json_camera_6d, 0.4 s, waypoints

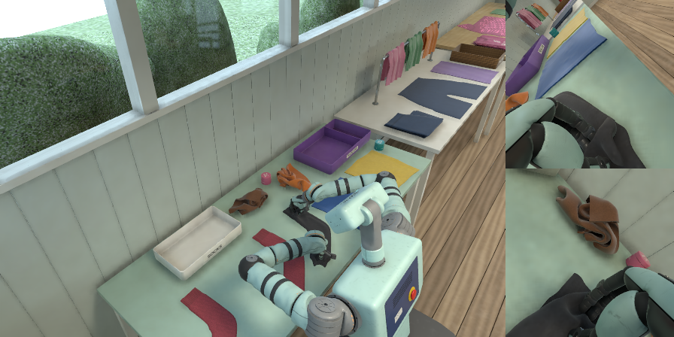R 211 206 1807, 1 78 62, -72 -43 55, 20, tips 12 22 104, 18 54 105, 3 54 105. L 295 367 1583, 5 80 60, -40 56 -72, 16, tips 13 -25 104, 17 -53 105, 3 -53 105. Base. Camera 1267, -5 -80 -59
{"right": {"position": [0.211, 0.206, 1.807], "rotation": [-0.695, 0.452, -0.559, -0.719, -0.428, 0.547], "gripper": 0.020, "thumb": [0.012, 0.022, 0.104], "index": [0.018, 0.054, 0.105], "middle": [0.003, 0.054, 0.105]}, "left": {"position": [0.295, 0.367, 1.583], "rotation": [0.915, 0.202, -0.350, -0.401, 0.563, -0.722], "gripper": 0.016, "thumb": [0.013, -0.025, 0.104], "index": [0.017, -0.053, 0.105], "middle": [0.003, -0.053, 0.105]}, "base": [0.000, 0.000, 0.000]}

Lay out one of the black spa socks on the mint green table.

{"right": {"position": [0.206, 0.203, 1.811], "rotation": [-0.694, 0.454, -0.559, -0.719, -0.429, 0.546], "gripper": 0.032, "thumb": [0.012, 0.015, 0.104], "index": [0.018, 0.063, 0.105], "middle": [0.003, 0.064, 0.105]}, "left": {"position": [0.293, 0.371, 1.579], "rotation": [0.914, 0.202, -0.352, -0.402, 0.562, -0.723], "gripper": 0.031, "thumb": [0.012, -0.016, 0.104], "index": [0.017, -0.063, 0.105], "middle": [0.003, -0.063, 0.105]}, "base": [0.000, 0.000, 0.000]}
